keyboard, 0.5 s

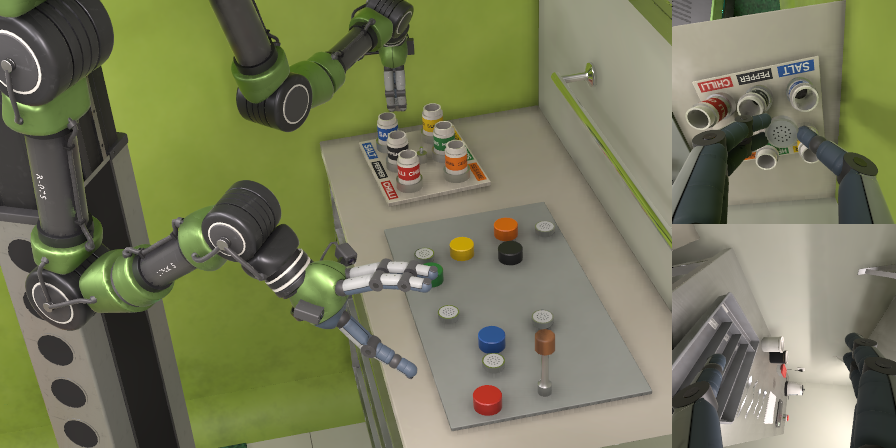R 4 841 1000, 91 20 -36, 19 -98 -8, 126, tips 0 -75 146, 12 74 147, -12 74 147. L 14 1103 2032, 0 100 0, 6 0 100, 28, tips 0 22 145, 12 -22 146, -12 -23 146. Base. Camera 1246, -6 57 82, 99 10 0

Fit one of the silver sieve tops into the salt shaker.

L> a6 f8 w17 q3 x15 thumb 0 2 1 index 0 -2 1 middle 0 -2 1
